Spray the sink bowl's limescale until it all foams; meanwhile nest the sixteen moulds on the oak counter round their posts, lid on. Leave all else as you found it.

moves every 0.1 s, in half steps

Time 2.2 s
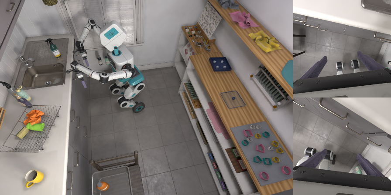C556 R332853614500600500447500585128e357767683 L347838524500600500447500585128e416782495

hold
R500496500 L500496500
R500484500e500484500 L500484500e500484500
R500470500e500468500 L500470500e500468500
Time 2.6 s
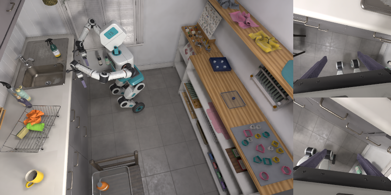C556 R332850614500600500447500585128e357766683 L347836524500600500447500585128e416781495

R500458500e500458500 L500458500e500458500
R500450500e502456500 L500450500e500456502
R500450500e502456500 L500448500e500456502
R500456500e500458500 L500456500e500458500
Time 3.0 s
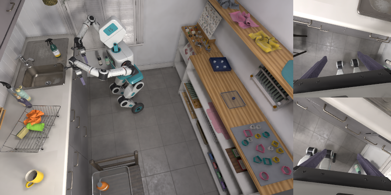C556 R332840614500600500447500585128e358756683 L347825524500600500447500585128e416771495

R500458500e500458500 L500460500e500458500
R500460500e500460500 L500460500e500458500
R500460500e500460500 L500458500e500458500
R500460500e500460500 L500460500e500460500
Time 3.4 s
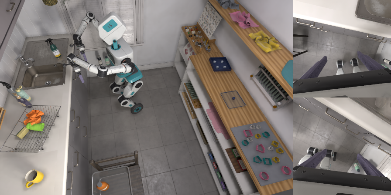C556 R332830614500600500447500585128e358747683 L347816524500600500447500585128e416762495

R500460500e500460500 L500462500e500462500
R500462500e500460500 L500462500e500462500
R500468500e498462500 L500468500e500464498
R500482500e496470498 L500480500e500472496
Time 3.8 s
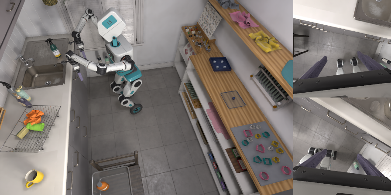C556 R332823614500600500447500585128e357738683 L347808524500600500447500585128e415754495

hold
hold
hold
hold
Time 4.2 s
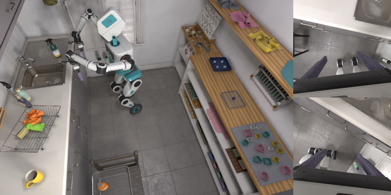C556 R332823614500600500447500585128e357737683 L347808523500600500447500585128e416752495

hold
B503500496
B513500483
B527499465
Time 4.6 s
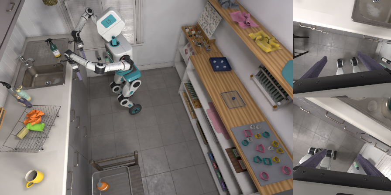C556 R330822616500600500450500587128e357737683 L342808525500600500450500587128e412752495

R496502502 L494504502 B538498451
B542498446
B538499450
B528499463
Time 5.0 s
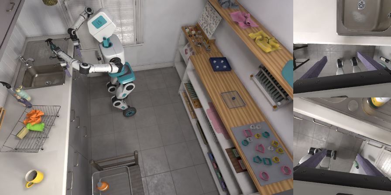C556 R318823627500600500464500593128e356737689 L316809535500600500464500593128e381752494

B513499482
L504496498
R504498498
L502498498
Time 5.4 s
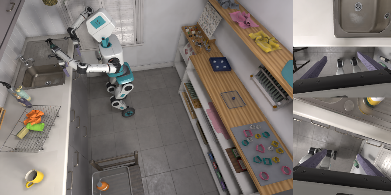C556 R318823628500600500465500594128e356737690 L314808536500600500465500594128e375752494

hold
hold
hold
R506500506500514500472 L496500504498506504460
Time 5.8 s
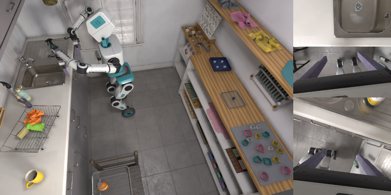C556 R318823628500600500466500594128e356737690 L314808536500600500466500594128e375752494

R510502512500532500500 L488500508494514508460
R514502516498544502500 L484500512492522512460
R514500520498550502500 L482500514492526516500
R514502520498554500500 L480500514492528518462
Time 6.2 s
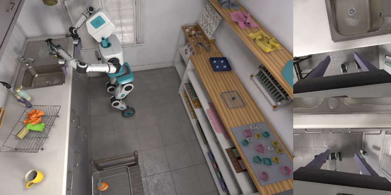C556 R321823632499600499500501600100e360737693 L310808539489599495482503598090e375751495

R512502520496556498500 L480498514490528518500
R510502520496556498500 L478500518488528518500
R506502522494556498500 L478500520488530518500
R500502520492554498500 L478500520488530518500
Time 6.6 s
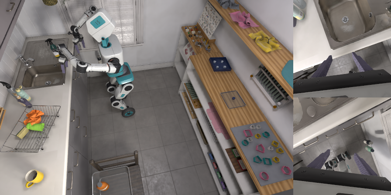C556 R322824636499600495542505591100e366738698 L305808543475596490503511599084e375751496

R496502518490554496500e526508518 L478498520488532518500e504490502
R492502518488554494500 L476498524488534520500
R486502518486554494500 L476498524486534520500
R478502516484552496500 L476498526486534520500
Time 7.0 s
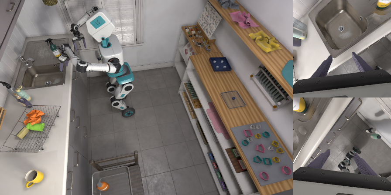C556 R320824640499599485575511566100e371742703 L300808548458590489526524594084e376749497

R472502516480550494500 L474498528486534522500
R466502513476548494500 L474498528486536524500
R458502513474548494500e516524518 L474498530484536524500
R450502511470546494500e512524516 L476498532482536522500
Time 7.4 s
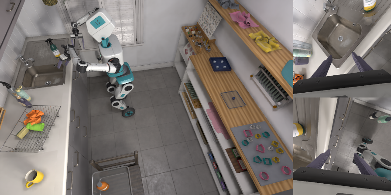C556 R311825643496594467594515531100e375748708 L295808554441580492544541580084e376749496

R444500509466544495500 L475496534482538522500
R434500507464540495500 L473496536482538524500e502498498
R426498507460538495500 L475498534482538524500e502498498
R420498505458534497500 L477496536482538524500
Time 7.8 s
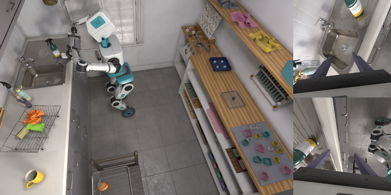C556 R297824645486582444599515497100e375757712 L289807561427568500555560558084e376749497

R414498505456532499500 L477496538482536524500
R408496503452528501500 L477496538484534524500
R402494503452526503500 L479496538484534524500
R400494500450524503500 L481496536482534524500
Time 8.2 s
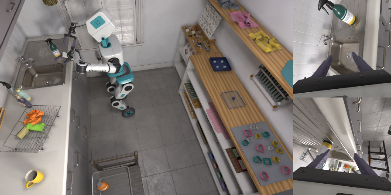C556 R279824645474561425596510475100e369773713 L285806569418556511556574537084e375751497

R400492500450522505500 L481498534482532522500
R406492503456518507500 L486498532486528520500
R420492501462514507500 L488498528488524516500
R440492499470510506500 L492498520492518512500
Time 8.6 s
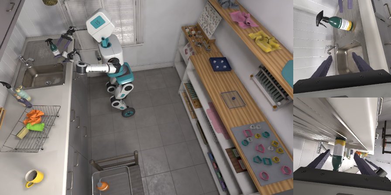C556 R258822645461529413591501460100e360794709 L281805576414545524549586514084e374754496

R460496501480508504500 L494498512494512508500e498500504
R480498502 L498500506
R494498500 L500498502
R498498500500500500500
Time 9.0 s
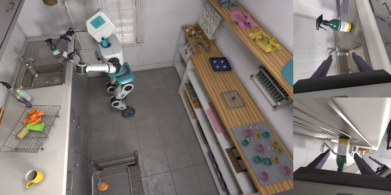C556 R254822645458523412590500457100e357799705 L281805577414544526548587511084e373754497

R500500500
hold
L500500500500500502500
hold
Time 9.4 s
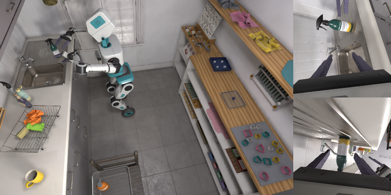C556 R254822646459523412590500457100e357799705 L281805577414543526547588511084e373754496

hold
R492502474
R483504446
R477508436
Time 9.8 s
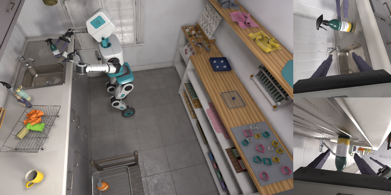C556 R251822638459523412591500458100e355801704 L281805577414543526547588511084e373754496

R475510440498502502500
R473512442
R473514446500500500500
R477512456
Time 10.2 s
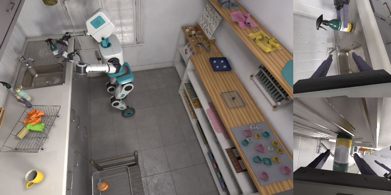C556 R246825626458522412590500457100e349806697 L281805577414543526547588511084e373754496

R485508466
R492504482
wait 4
R500500500500500500460
R500500500500500500460
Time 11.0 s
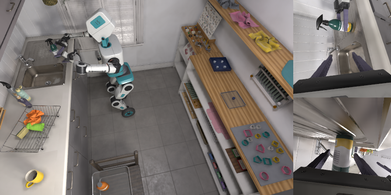C556 R244826622458522412590500457100e346808694 L281805577414543526547588511084e373754496

R500500500500500500460
hold
R500500500500500500461
hold
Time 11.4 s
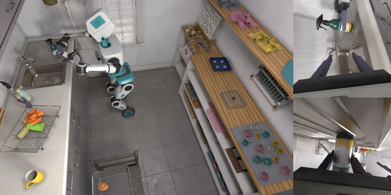C556 R244826622458522412590500457059e346808694 L281805577414543526547588511084e373754496

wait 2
R502484500
R504456500500500500490 L498500502
R510434500510498494500 L492498506496506506500
R526440502526492484500 L484496514490518516500
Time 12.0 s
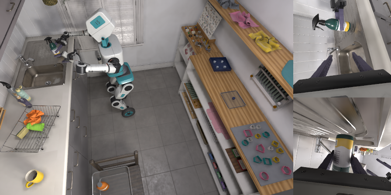C556 R245819622460526412591499458059e346803696 L280805578413542527546588509084e373755497

R536456507538490479500 L480498518486526524500
R544474509542492477500 L480498522484528526500
R548488511544496477500 L486498528482526528500
R552496511546500479500 L490498530482524530500
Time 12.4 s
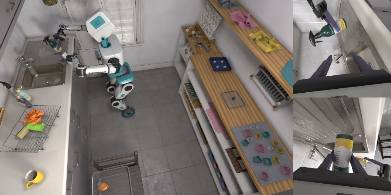C556 R254813624472559424593496462059e343792697 L275805583413530540528595490084e371761495

R554504511546502481500 L495500534482524528500
R558514509546504483500 L498500532484524528500
R560522509546506483500 L503502536484522528500
R562528511546510485500 L507504534484520528500
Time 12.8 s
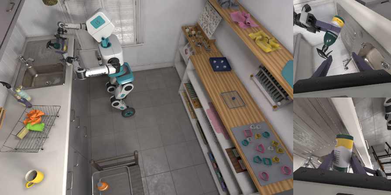C556 R267816627479585451591498458059e341786695 L275805590416518551505596473084e370770495

R558530511544510489500 L511502536484518528500
R552530509538510491500 L512500530488514524500
R540526505528508492500 L510500524490510518500
R528518504520506496500 L506500516494508512500
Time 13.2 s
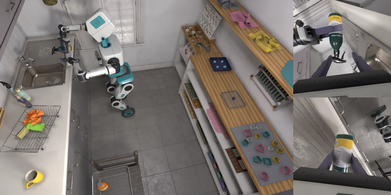C556 R277823629482596477587505452059e339785693 L277806596420511559486593465084e368778495

R518510504512502498500 L506502510496506506500e500504500
hold
R504498498500500498500
hold
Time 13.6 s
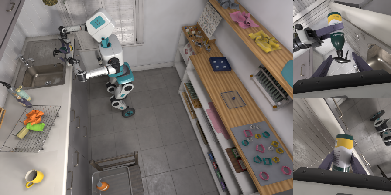C556 R280825629483597485587507450059e338785692 L278806598421509561481591463084e368778496

L500498500
R500496500
hold
hold
